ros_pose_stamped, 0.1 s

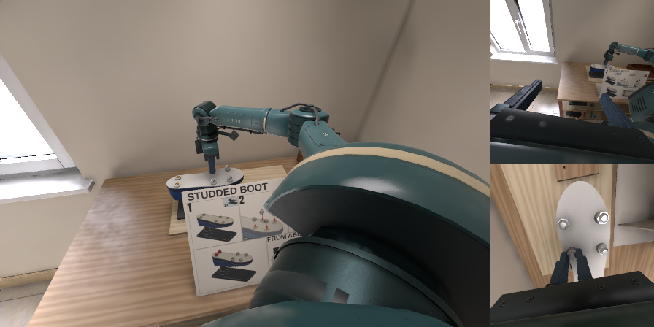R 506 -451 178, 1 1 -100, -78 62 0, 15. L 266 311 600, 64 -62 -45, -74 -66 -13, 110. Base. Head -54 38. Camera 80 -70 633, 46 -64 -62, -81 -59 0
right_pose: {position: {x: 0.5060, y: -0.4515, z: 0.1784}, orientation: {x: -0.435, y: 0.900, z: 0.000, w: 0.005}}
right_gripper: {position: 0.0154}
left_pose: {position: {x: 0.2665, y: 0.3107, z: 0.6002}, orientation: {x: 0.763, y: -0.377, z: 0.499, w: 0.161}}
left_gripper: {position: 0.1100}
base: {forward: 0.0000, left: 0.0000, turn_left: 0.000}
head: {pan: -0.943, tilt: 0.663}

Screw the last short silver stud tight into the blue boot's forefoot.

right_pose: {position: {x: 0.5061, y: -0.4515, z: 0.1785}, orientation: {x: -0.435, y: 0.900, z: 0.000, w: 0.005}}
right_gripper: {position: 0.0304}
base: {forward: 0.0001, left: 0.0001, turn_left: 0.000}
